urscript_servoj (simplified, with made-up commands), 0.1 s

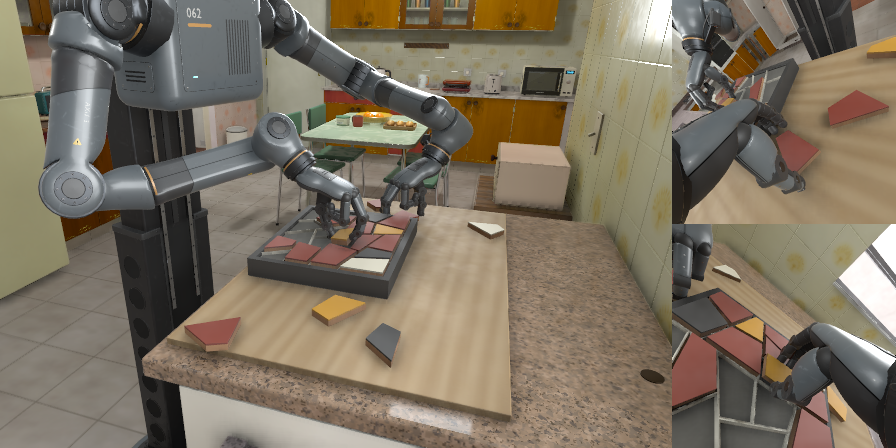R joints 3 28 -58 122 -21 -72 57, 428 -16 69, 16 3 -99, 97 18 16, 29, tips 17 23 124, 25 68 124, 6 69 124, -13 42 57. L joints 25 58 -39 99 99 -84 -91, 446 238 34, -1 -1 -100, 52 85 -1, 80, tips 16 1 123, 28 -95 125, 6 -95 125, -13 -40 66. Torso joints 882. Base. Camera 846 -752 414, -47 80 -36, 86 51 2
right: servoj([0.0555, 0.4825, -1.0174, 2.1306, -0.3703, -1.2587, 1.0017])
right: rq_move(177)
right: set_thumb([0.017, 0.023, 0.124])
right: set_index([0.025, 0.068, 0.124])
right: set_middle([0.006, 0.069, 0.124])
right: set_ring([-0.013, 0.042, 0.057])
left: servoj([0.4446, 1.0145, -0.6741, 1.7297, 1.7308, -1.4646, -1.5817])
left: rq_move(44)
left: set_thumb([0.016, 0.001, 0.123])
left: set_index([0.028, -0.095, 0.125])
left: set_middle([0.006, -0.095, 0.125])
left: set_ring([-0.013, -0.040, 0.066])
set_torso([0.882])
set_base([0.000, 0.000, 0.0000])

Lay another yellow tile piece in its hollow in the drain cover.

right: servoj([0.0611, 0.4940, -1.0248, 2.1287, -0.3689, -1.2541, 1.0158])
right: rq_move(216)
right: set_thumb([0.017, 0.033, 0.122])
right: set_index([0.025, 0.064, 0.124])
right: set_middle([0.006, 0.064, 0.123])
right: set_ring([-0.013, 0.043, 0.056])
left: servoj([0.4447, 1.0072, -0.6794, 1.7195, 1.7248, -1.4610, -1.5879])
left: rq_move(55)
left: set_thumb([0.016, -0.002, 0.123])
left: set_index([0.028, -0.091, 0.125])
left: set_middle([0.006, -0.092, 0.125])
set_base([0.000, 0.000, 0.0002])
